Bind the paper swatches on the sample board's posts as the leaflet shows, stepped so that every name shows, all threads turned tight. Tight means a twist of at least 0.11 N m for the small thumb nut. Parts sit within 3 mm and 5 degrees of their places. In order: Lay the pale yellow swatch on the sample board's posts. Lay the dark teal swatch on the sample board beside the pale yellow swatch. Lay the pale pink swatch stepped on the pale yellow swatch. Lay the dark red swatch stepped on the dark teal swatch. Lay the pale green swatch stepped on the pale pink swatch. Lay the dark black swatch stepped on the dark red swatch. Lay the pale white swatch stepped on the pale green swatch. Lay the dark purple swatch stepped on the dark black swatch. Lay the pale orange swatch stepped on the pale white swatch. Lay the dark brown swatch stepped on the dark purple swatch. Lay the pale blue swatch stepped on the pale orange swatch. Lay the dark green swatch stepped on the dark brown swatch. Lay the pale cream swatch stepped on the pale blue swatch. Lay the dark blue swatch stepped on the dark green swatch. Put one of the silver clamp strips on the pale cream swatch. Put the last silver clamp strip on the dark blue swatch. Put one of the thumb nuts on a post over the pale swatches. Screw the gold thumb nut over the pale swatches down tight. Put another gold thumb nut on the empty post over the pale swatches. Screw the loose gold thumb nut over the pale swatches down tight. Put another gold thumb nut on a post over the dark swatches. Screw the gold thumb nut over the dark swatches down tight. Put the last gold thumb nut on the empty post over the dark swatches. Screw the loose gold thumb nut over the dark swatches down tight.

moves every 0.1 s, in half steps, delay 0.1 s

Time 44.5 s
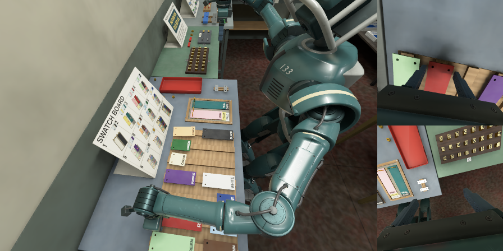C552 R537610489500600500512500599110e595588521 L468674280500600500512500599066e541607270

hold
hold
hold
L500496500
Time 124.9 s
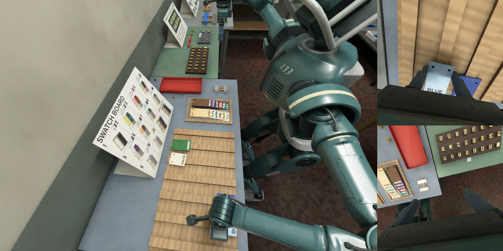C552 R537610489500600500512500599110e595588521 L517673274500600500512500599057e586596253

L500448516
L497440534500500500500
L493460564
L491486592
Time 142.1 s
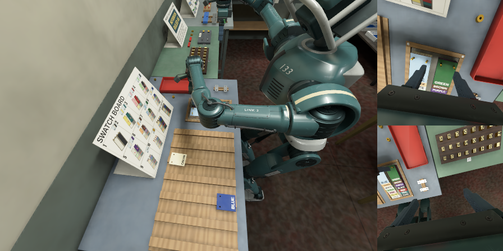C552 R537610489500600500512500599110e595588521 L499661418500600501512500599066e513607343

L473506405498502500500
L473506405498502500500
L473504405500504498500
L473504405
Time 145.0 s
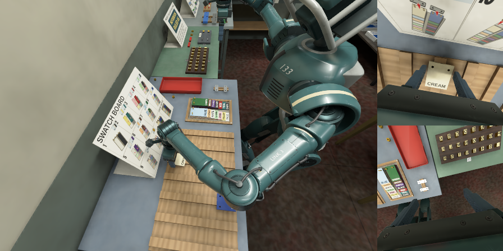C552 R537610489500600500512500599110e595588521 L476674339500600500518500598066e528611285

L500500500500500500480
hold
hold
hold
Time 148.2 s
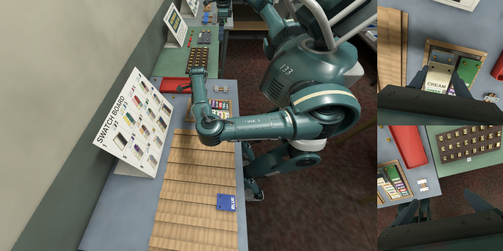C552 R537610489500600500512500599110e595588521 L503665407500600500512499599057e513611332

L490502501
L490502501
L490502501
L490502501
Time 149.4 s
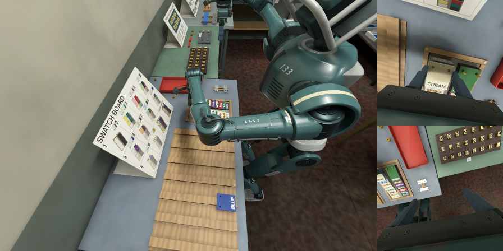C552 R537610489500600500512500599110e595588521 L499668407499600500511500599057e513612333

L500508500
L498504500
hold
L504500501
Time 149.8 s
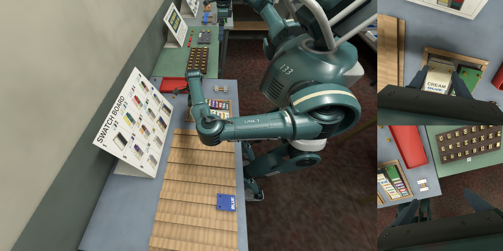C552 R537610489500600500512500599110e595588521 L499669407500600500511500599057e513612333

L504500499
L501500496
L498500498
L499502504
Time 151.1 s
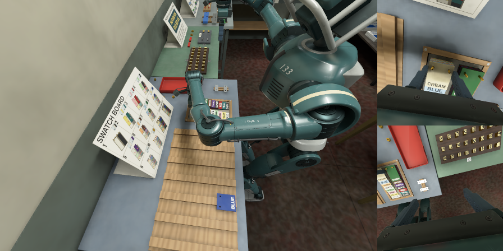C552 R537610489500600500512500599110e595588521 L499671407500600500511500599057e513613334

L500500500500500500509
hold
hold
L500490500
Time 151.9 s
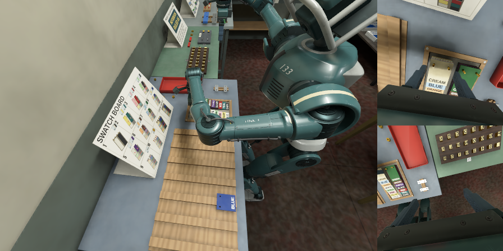C552 R537610489500600500512500599110e595588521 L499664405499600500511500599066e512609330

L520484418
L522500404
L523504400
L523504400
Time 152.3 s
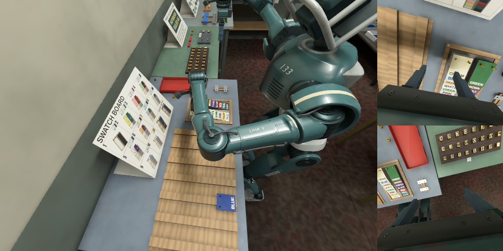C552 R537610489500600500512500599110e595588521 L503661387499600500511500599066e515609310

L525506401
L525506401
L523504400
L523504400
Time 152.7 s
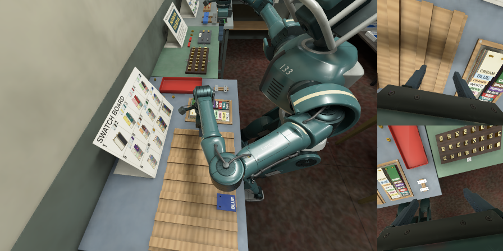C552 R537610489500600500512500599110e595588521 L509662365499600500511500599066e525609288

L523504400
L522504402
L522504402500500498500
L525504401
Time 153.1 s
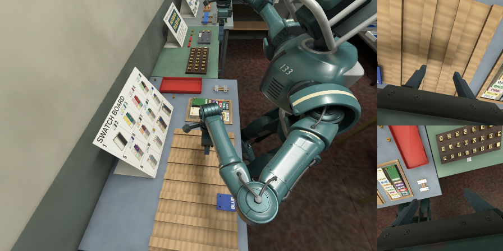C552 R537610489500600500512500599110e595588521 L514662343499600500511500599066e542607270

L525504401
L522504402
L522504402
L522504402
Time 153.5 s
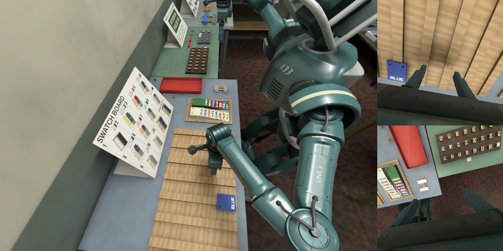C552 R537610489500600500512500599110e595588521 L519663318499600500511500599066e564602257

L522504402
L522504406
L520506416
L515514440500502500500
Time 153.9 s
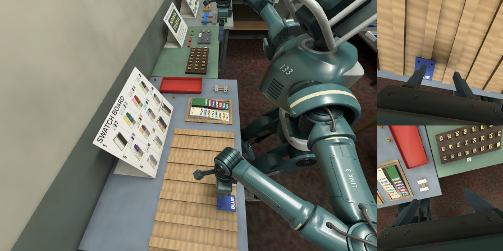C552 R537610489500600500512500599110e595588521 L524665297500600500511500599066e584596253

L506524471
L501524490
hold
L500502500
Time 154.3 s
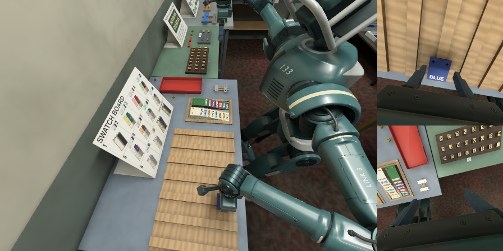C552 R537610489500600500512500599110e595588521 L525669293500600500512500599066e586596253

hold
hold
hold
L498512500
L496524499
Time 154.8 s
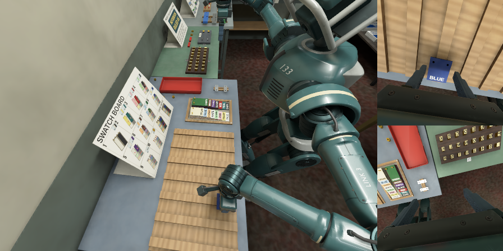C552 R537610489500600500512500599110e595588521 L525670293500600500512500599066e586596253

L496526499
L496522497
L498514500
hold
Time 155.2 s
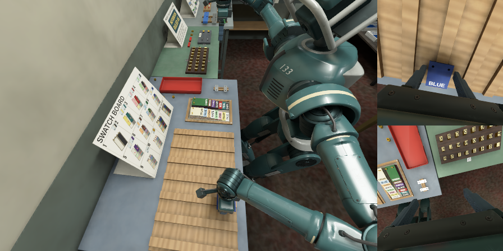C552 R537610489500600500512500599110e595588521 L524674293500600500512500599066e584597253

hold
L502498498500500500480
hold
L500500500
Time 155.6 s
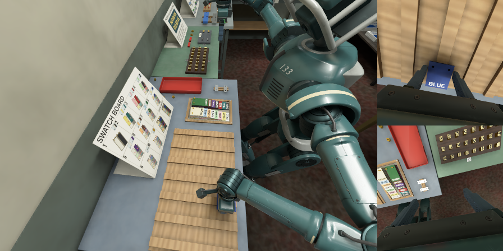C552 R537610489500600500512500599110e595588521 L524674293500600500512500599058e584596253

hold
L500498500
L500482500
L499464504
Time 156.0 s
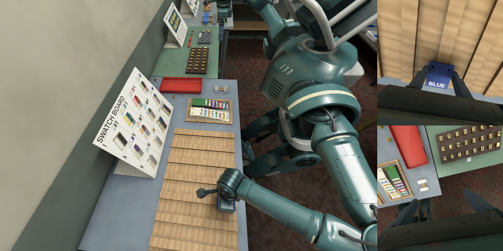C552 R537610489500600500512500599110e595588521 L524673293499600500512500599057e585596253

L498446516
L493440533
L490460565
L486488593
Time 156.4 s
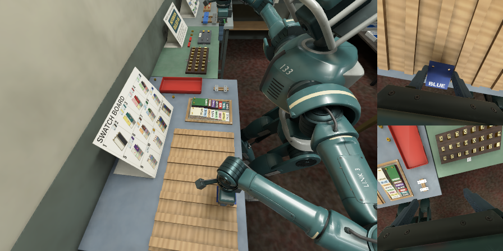C552 R537610489500600500512500599110e595588521 L523662301499600500512500599057e581597253

L485500603
L485502605e392524531
L485502603500500500500e393516539
L485502603
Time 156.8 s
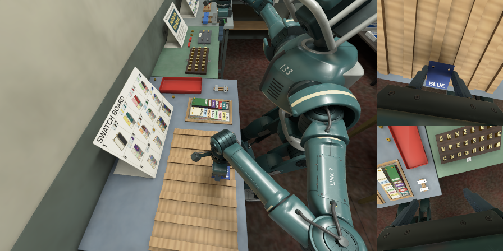C552 R537610489500600500512500599110e595588521 L520662324500600500512500599057e558603260

L487504603
L485502603
L485502605
L485502605
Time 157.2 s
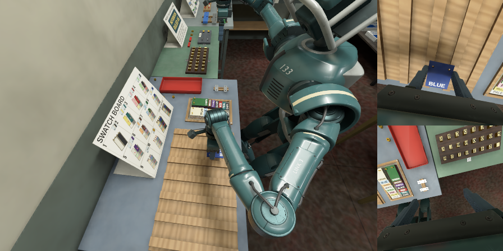C552 R537610489500600500512500599110e595588521 L517663348500600500512500599057e536608275

L485502603
L485502603e433506595
L485504603
L485502605
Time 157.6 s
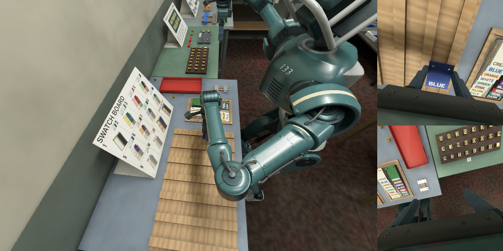C552 R537610489500600500512500599110e595588521 L513663371500600500512500599057e521610296

L485502605
L485502605
L485502603
L485502603500500502500
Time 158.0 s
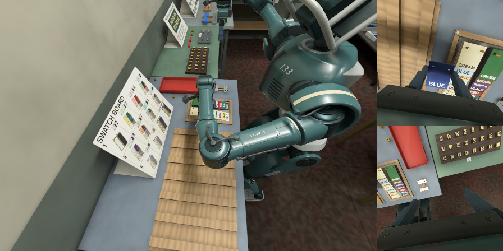C552 R537610489500600500512500599110e595588521 L510664397500600500512500599057e514611319

L485502603
L483502603
L484502595
L486502583
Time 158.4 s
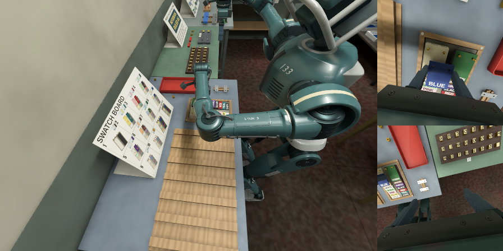C552 R537610489500600500512500599110e595588521 L507664416500600499512501599057e514611342

L489502561
L492500541
L495500521
L497500506
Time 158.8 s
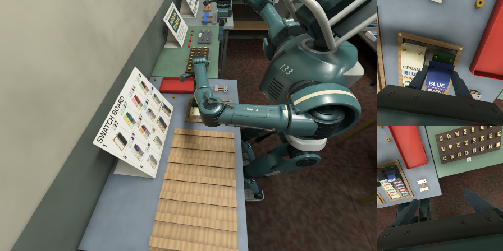C552 R537610489500600500512500599110e595588521 L506664426500600500512500599057e516610352

hold
hold
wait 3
L498500500
L492502501
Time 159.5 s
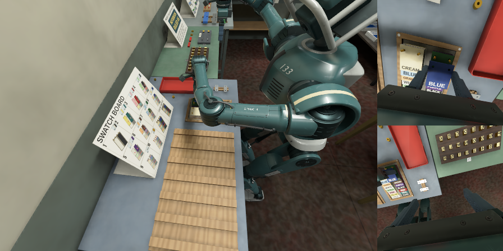C552 R537610489500600500512500599110e595588521 L505664426500600500512500599057e516610352

L490504503
L490504503
L490504501
L490504501
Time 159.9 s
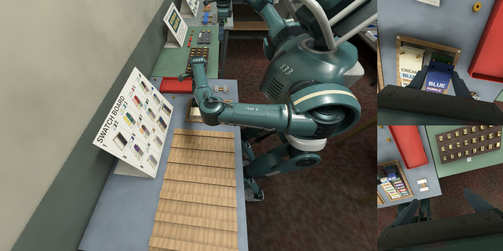C552 R537610489500600500512500599110e595588521 L503665427500600500512500599057e516610353

L490504501
L494506501
L496510501
L498510500
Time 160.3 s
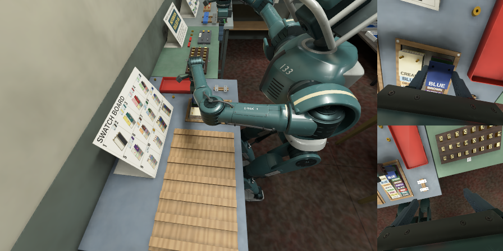C552 R537610489500600500512500599110e595588521 L501666427500600500512500599057e516611353

L500510500
L500512500
L500510500
L498504500
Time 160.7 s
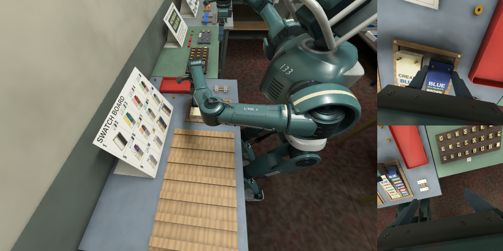C552 R537610489500600500512500599110e595588521 L501669427500600500512500599057e516612353

hold
L502502500
L504502499
L501502496
L498502498
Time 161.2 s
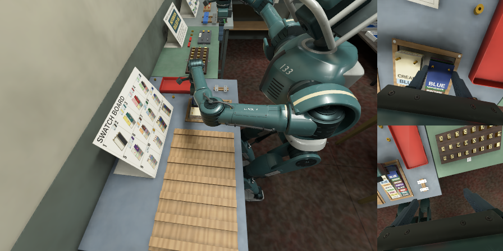C552 R537610489500600500512500599110e595588521 L502669427500600500512500599057e516612353

L497502504
L499502506
L500502502
L500506500
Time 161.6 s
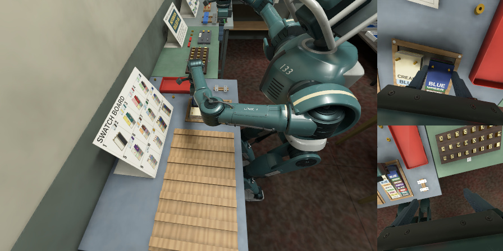C552 R537610489500600500512500599110e595588521 L501669427500600499512501599057e516612353

L500510500
L500508500
hold
hold
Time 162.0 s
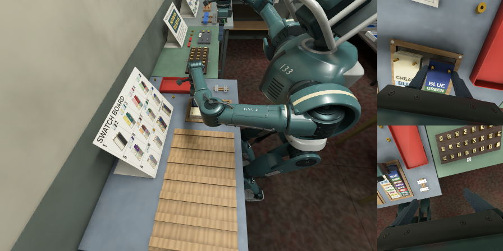C552 R537610489500600500512500599110e595588521 L501670427500600500512500599057e516613353

L500502500500500500510
L500502500500500500509
hold
hold
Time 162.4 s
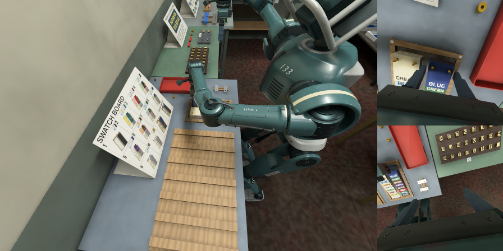C552 R537610489500600500512500599110e595588521 L501671427500600500512500599066e516613353

L500490500
L500472500
L501454490
L504442472
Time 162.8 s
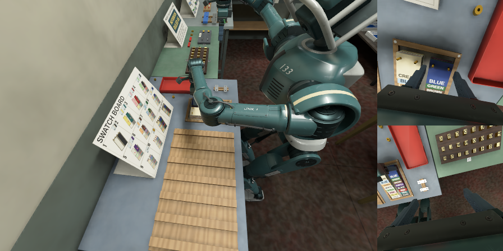C552 R537610489500600500512500599110e595588521 L502665426500600500512500599066e516610352

L508442449
L513454423
L516462407
L515466401
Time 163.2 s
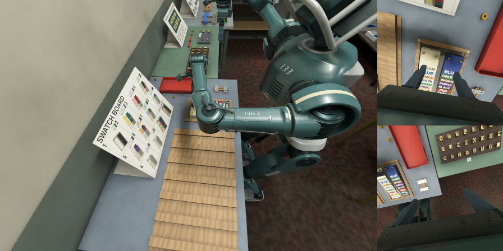C552 R537610489500600500512500599110e595588521 L504654411499600500512500599066e512606336

L515466401
L516464401
L516464401
L516466401
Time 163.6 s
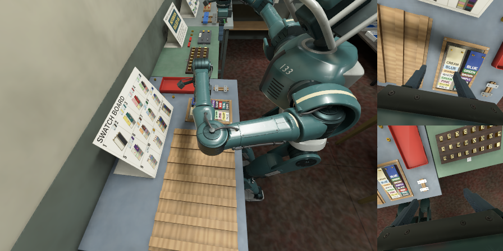C552 R537610489500600500512500599110e595588521 L507646389499600501512499599066e513603314

L516466401
Re500500500 L516466403e534464406
L516466403e542462409
L516464403e550476408
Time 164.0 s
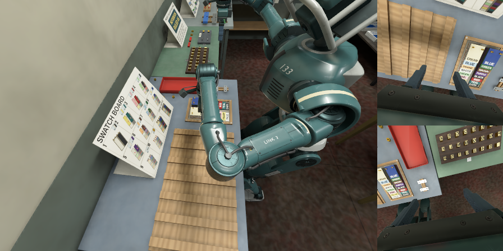C552 R537610489500600500512500599110e595588521 L511639367499600500512500599066e521597294

L515466401
L515466401
L514464403
L516464403
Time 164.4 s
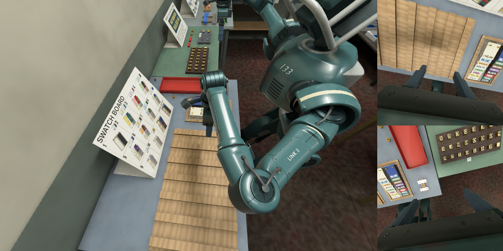C552 R537610489500600500512500599110e595588521 L514631346499600500512500599066e535595275

L516468407
L512470415
L510476433
L507482453500500498500
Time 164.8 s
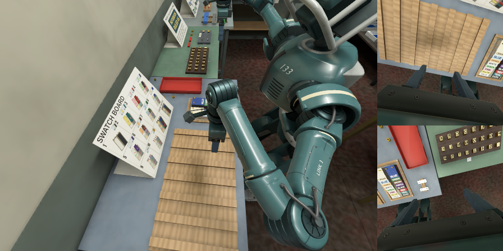C552 R537610489500600500512500599110e595588521 L517624327499600500512500599066e550594264

L504490470
L502496488
hold
hold
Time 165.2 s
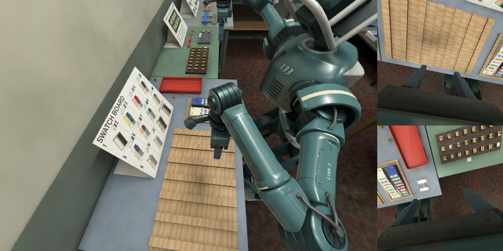C552 R537610489500600500512500599110e595588521 L518623323500600501512499599066e553594262

B500502500
B501506500
B503513500
B505519500
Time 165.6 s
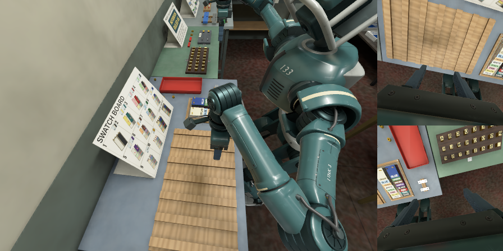C552 R536610487500600500512500599110e594588518 L517623321500600500512500599066e552594260

B506525500
B506529501
B507532501
B507533500
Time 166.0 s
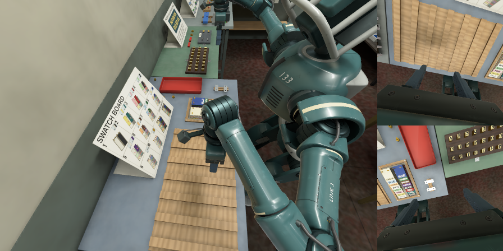C552 R532610474500600500512500599110e590588506 L513623309500600500512500599066e548594247

B507533500
B507532500
B507529500
B506524500
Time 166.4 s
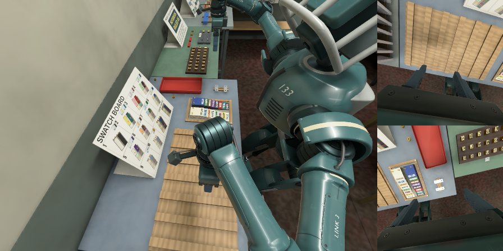C552 R527610460500600500512500599110e585588493 L508623295500600500512500599066e543594234

B504519501
B502512501
B501506500
hold
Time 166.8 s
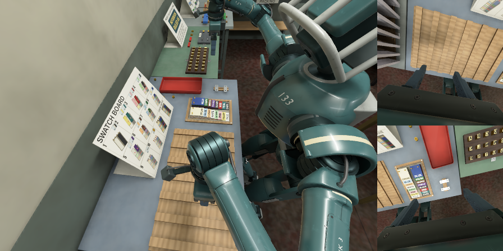C552 R525610454500600500512500599110e583588487 L506623289500600500512500599066e542594228

hold
hold
hold
hold
E488500
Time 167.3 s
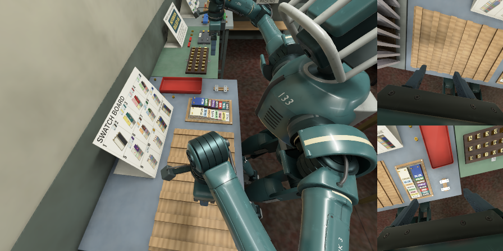C552 R525610455500600500512500599110e583588487 L506623289500600500512500599066e542594228

E462500
E431500
E411500
E411500
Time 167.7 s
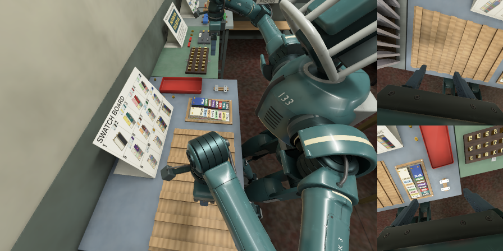C552 R525610455500600500512500599110e583588487 L506623289500600500512500599066e541594228

E434500
hold
hold
hold
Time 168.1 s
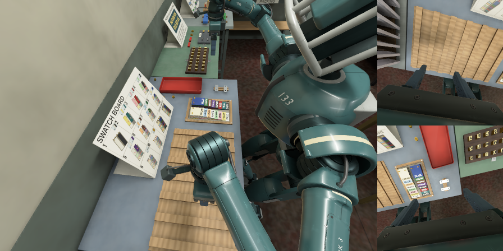C552 R525610455500600500512500599110e583588487 L506623289500600500512500599066e541594228

hold
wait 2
R500502500500500500460
R503516501500500500460
R505536503500500500460
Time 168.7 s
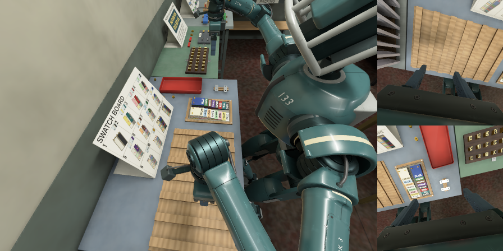C552 R525611455500600500512500599101e584588487 L506623289500600500512500599066e541594228

R508558506500500500465
R511576507
R513590508
R513598508
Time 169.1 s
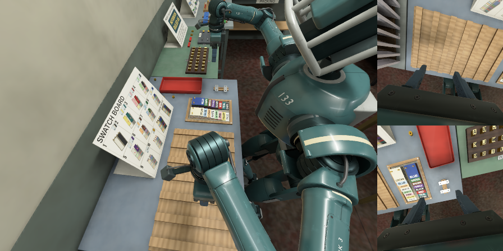C552 R528630456500600500512500599066e591595488 L506623289500600500512500599066e541594228

R515600508
R515600508
R515602508503500501500
R513600508
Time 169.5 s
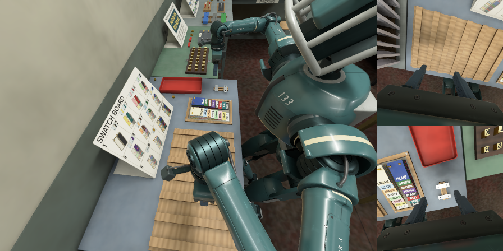C552 R531653458500600500512500599066e599599487 L506623289500600500512500599066e541594228

R513590506
R510578505
R506560504
R503542501
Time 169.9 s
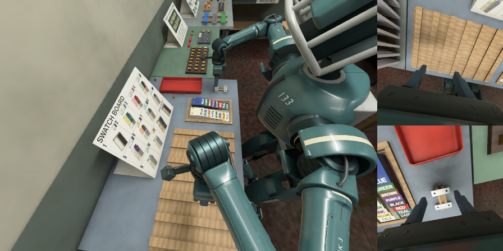C552 R533667459500600500512500599066e601600487 L506623289500600500512500599066e541594228

R500520500
hold
hold
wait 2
R504512499
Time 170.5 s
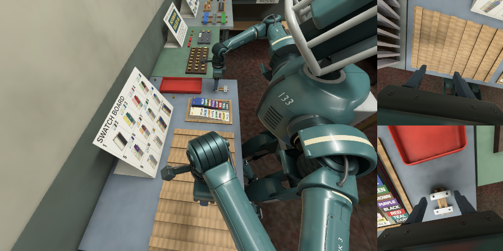C552 R533670459500600500512500599066e600600487 L506623289500600500512500599066e541594228

R508526497
R506530500
R504526499
R502514499
